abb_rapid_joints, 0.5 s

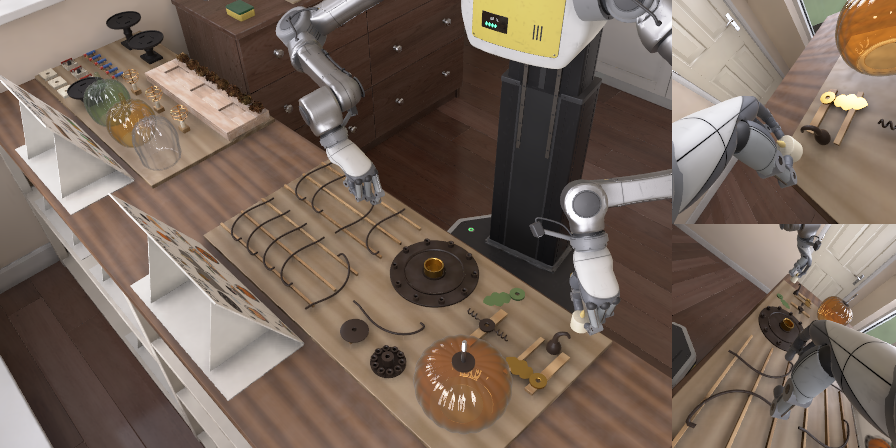R joints 34 54 -50 121 71 -57 -17, 520 -142 885, 0 2 -100, 21 98 2, 28, tips 15 20 122, 17 81 123, 7 47 80, -11 44 71. L joints 22 62 -51 118 18 -90 106, 544 403 854, -1 0 -100, -67 -75 0, 15, tips 16 -28 122, 18 -73 123, 7 -47 72, -11 -45 64. Torso joints 785. Base. Camera 1386 620 1903, -51 -51 -69, -63 77 -10
T_ROB_R: MoveAbsJ [34.2,53.6,-50.1,120.7,71.0,-56.7,-17.2], vmax, fine, tool0;
T_ROB_R: g_MoveTo 28.2;
T_ROB_R: Set_thumb [14.6,19.7,122.1];
T_ROB_R: Set_index [17.0,81.0,123.4];
T_ROB_R: Set_middle [6.8,47.0,80.1];
T_ROB_R: Set_ring [-11.1,43.6,71.2];
T_ROB_L: MoveAbsJ [21.9,61.7,-51.2,118.3,18.4,-90.0,106.5], vmax, fine, tool0;
T_ROB_L: g_MoveTo 15.3;
T_ROB_L: Set_thumb [16.0,-28.4,122.0];
T_ROB_L: Set_index [17.7,-72.7,122.9];
T_ROB_L: Set_middle [6.9,-47.0,72.0];
T_ROB_L: Set_ring [-10.8,-44.5,63.8];
Set_torso [785.3];
Set_base [0.0,0.0,0.0];

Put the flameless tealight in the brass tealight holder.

T_ROB_R: MoveAbsJ [34.3,53.6,-50.1,120.6,71.1,-56.8,-17.3], vmax, fine, tool0;
T_ROB_R: g_MoveTo 28.5;
T_ROB_R: Set_thumb [14.5,19.3,122.1];
T_ROB_R: Set_index [17.0,80.5,123.4];
T_ROB_R: Set_middle [6.8,47.0,79.9];
T_ROB_R: Set_ring [-11.1,43.8,70.6];
T_ROB_L: MoveAbsJ [23.3,61.7,-52.9,126.5,19.3,-94.4,101.8], vmax, fine, tool0;
T_ROB_L: g_MoveTo 0.3;
T_ROB_L: Set_thumb [16.0,-40.4,119.0];
T_ROB_L: Set_index [19.6,-61.2,118.9];
T_ROB_L: Set_middle [6.9,-48.0,68.1];
T_ROB_L: Set_ring [-10.8,-45.5,60.8];
Set_base [-0.2,-0.2,0.0];
